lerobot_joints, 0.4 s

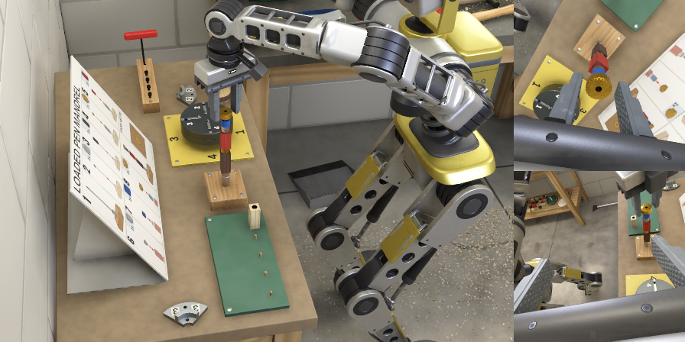R joints 103 44 -58 79 -40 93 -33, 419 -126 391, -14 83 -54, 99 9 -11, 110. L joints 132 11 -126 67 -43 87 150, 502 81 231, 0 0 -100, 95 32 0, 38. Torso joints 348. Base. Camera 819 1247 1146, -24 -71 -66, -96 29 3
{"right_j1.pos": 102.5, "right_j2.pos": 44.2, "right_j3.pos": -57.7, "right_j4.pos": 79.3, "right_j5.pos": -40.3, "right_j6.pos": 92.9, "right_j7.pos": -32.8, "right_grip.pos": 100, "left_j1.pos": 132.0, "left_j2.pos": 10.9, "left_j3.pos": -125.5, "left_j4.pos": 67.5, "left_j5.pos": -42.9, "left_j6.pos": 87.0, "left_j7.pos": 150.4, "left_grip.pos": 34, "t1.pos": 347.6, "forward.pos": 0.0, "left.pos": 0.0, "turn_left.pos": 0.0}

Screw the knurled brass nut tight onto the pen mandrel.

{"right_j1.pos": 102.5, "right_j2.pos": 44.1, "right_j3.pos": -57.7, "right_j4.pos": 79.2, "right_j5.pos": -40.3, "right_j6.pos": 92.9, "right_j7.pos": -32.8, "right_grip.pos": 100, "left_j1.pos": 131.8, "left_j2.pos": 10.9, "left_j3.pos": -125.3, "left_j4.pos": 67.3, "left_j5.pos": -43.2, "left_j6.pos": 87.2, "left_j7.pos": 149.1, "left_grip.pos": 0, "t1.pos": 347.6, "forward.pos": 0.1, "left.pos": 0.0, "turn_left.pos": 0.0}
